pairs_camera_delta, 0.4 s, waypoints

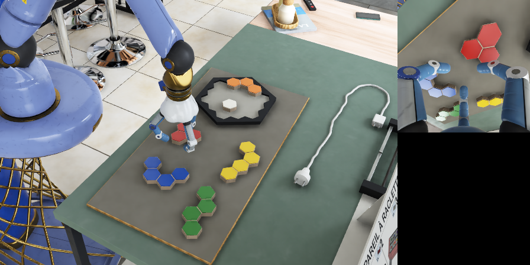R -47 18 1180, 0 73 68, 100 2 -2, 55, tips 0 -36 137, 31 18 137, -31 18 137. Base. Camera 864, 0 -73 -68

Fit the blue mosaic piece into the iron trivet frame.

position x=-66 y=+64 z=-70 rotation rx=-0.2 ry=+19.2 rz=+18.1 grip=+1 thumb thumb_x=+0 thumb_y=+0 thumb_z=+0 index index_x=+0 index_y=+0 index_z=+0 middle middle_x=+0 middle_y=+0 middle_z=+0 | base forward=+0 left=+0 turn_left=+0.0
